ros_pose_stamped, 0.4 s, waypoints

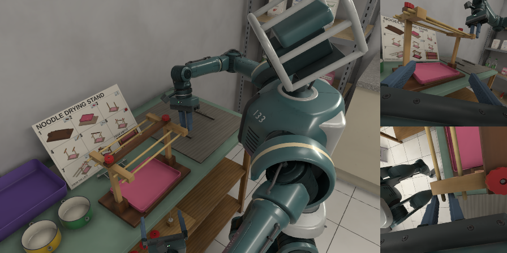R 361 -194 243, -13 30 -94, 86 -43 -26, 20. L 387 146 123, 38 -92 12, -92 -39 -3, 110. Base. Camera 194 700 932, 13 -79 -60, -99 -16 -1
right_pose: {position: {x: 0.3606, y: -0.1943, z: 0.2430}, orientation: {x: -0.846, y: -0.507, z: -0.020, w: 0.166}}
right_gripper: {position: 0.0204}
left_pose: {position: {x: 0.3874, y: 0.1460, z: 0.1230}, orientation: {x: 0.545, y: -0.377, z: 0.630, w: 0.405}}
left_gripper: {position: 0.1100}
base: {forward: 0.0000, left: 0.0000, turn_left: 0.000}

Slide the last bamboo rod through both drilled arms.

right_pose: {position: {x: 0.3547, y: -0.2108, z: 0.2540}, orientation: {x: -0.846, y: -0.507, z: -0.020, w: 0.166}}
base: {forward: -0.0001, left: 0.0000, turn_left: 0.000}
